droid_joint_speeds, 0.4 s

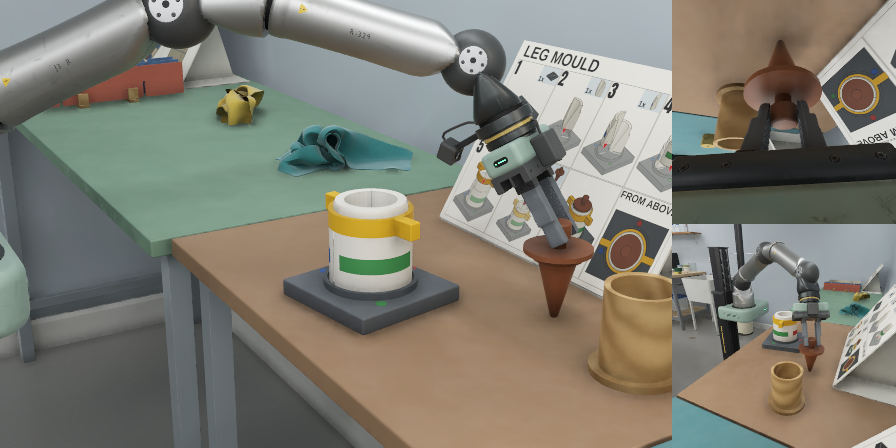R joints 30 58 -13 48 -3 45 28, 669 -507 111, 27 -46 -84, 87 50 0, 27. Torso joints 488. Camera -90 -1341 510, 45 83 -33, 88 -48 -1

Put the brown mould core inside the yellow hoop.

[-0.06, -0.32, -0.02, 0.29, -0.02, 0.03, -0.02, 0.99, 0.000]
